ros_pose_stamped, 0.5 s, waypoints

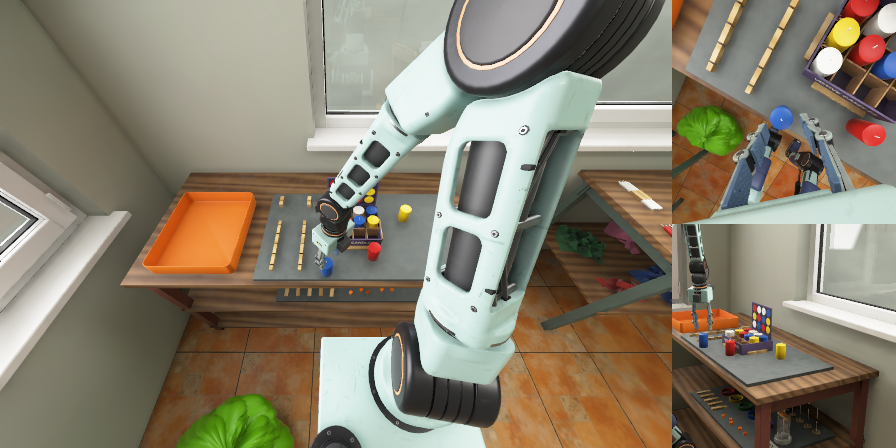R 349 157 124, 10 10 -99, 71 -70 1, 55. Base. Head 0 52. Camera -5 135 737, 62 0 -78, 0 -100 0
pose: {position: {x: 0.3494, y: 0.1572, z: 0.1241}, orientation: {x: -0.921, y: -0.384, z: -0.065, w: 0.024}}
gripper: {position: 0.0547}
base: {forward: 0.0000, left: 0.0000, turn_left: 0.000}
head: {pan: 0.000, tilt: 0.900}

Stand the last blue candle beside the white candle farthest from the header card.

pose: {position: {x: 0.3495, y: 0.1615, z: 0.0898}, orientation: {x: -0.921, y: -0.384, z: -0.064, w: 0.026}}
